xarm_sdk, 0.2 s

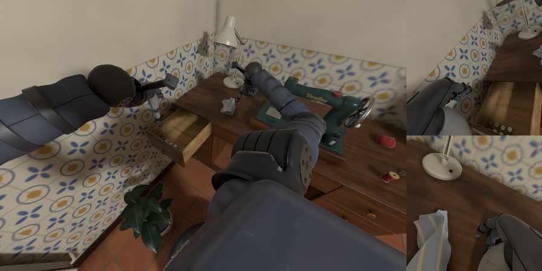R 307 -756 880, 22 10 -97, -9 -99 -12, 52, tips 15 0 124, 15 91 125, 6 44 74, -10 40 66, -22 39 60. L 431 -283 1048, 6 -22 -97, -68 70 -20, 96, tips 15 12 123, 21 -106 124, 4 -106 125, -13 -107 122, -28 -104 102. Camera 95 -64 1348, 37 -53 -76, -82 -58 0
right.set_servo_cartesian([307.2, -756.3, 879.9, -173.0, -11.9, -6.8])
right.set_gripper_position(463)
right.move_thumb(15.0, 0.0, 124.3)
right.move_index(15.4, 90.8, 125.5)
right.move_middle(6.0, 43.9, 74.0)
right.move_ring(-9.6, 40.4, 65.8)
right.move_little(-21.5, 39.3, 59.8)
left.set_servo_cartesian([431.4, -283.2, 1048.0, -168.4, -6.5, -137.3])
left.set_gripper_position(850)
left.move_thumb(15.1, 12.0, 123.1)
left.move_index(21.1, -105.7, 124.2)
left.move_middle(4.0, -106.3, 125.3)
left.move_ring(-12.5, -106.8, 121.6)
left.move_little(-28.2, -104.4, 102.2)

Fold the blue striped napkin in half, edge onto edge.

right.set_servo_cartesian([319.0, -756.6, 871.4, -174.7, -10.7, 1.1])
right.set_gripper_position(387)
right.move_thumb(15.0, 10.0, 125.3)
right.move_index(15.4, 82.8, 126.5)
right.move_middle(6.0, 43.9, 73.9)
right.move_ring(-9.6, 40.4, 65.7)
right.move_little(-21.4, 39.3, 59.6)
